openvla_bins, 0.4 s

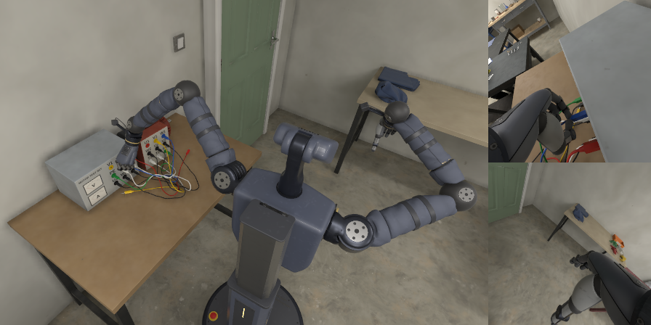R 522 -86 1188, -7 73 68, 49 -57 66, 96, tips 15 -12 123, 21 106 124, 4 106 125, -13 107 122, -28 104 102. L -524 20 1358, -10 54 83, 42 -73 53, 0, tips 16 -38 107, 19 -52 108, 7 -45 62, -10 -43 55, -22 -42 51. Base. Camera 1107, 7 -73 -68

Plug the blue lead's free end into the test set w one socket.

128 128 128 128 128 128 255 128 128 128 128 128 128 128 128 128 128 128 128 128 128 128 122 125 131 129 123 124 0 129 121 121 129 134 121 128 128 128 128 128 128 128 128 128 128 128 128
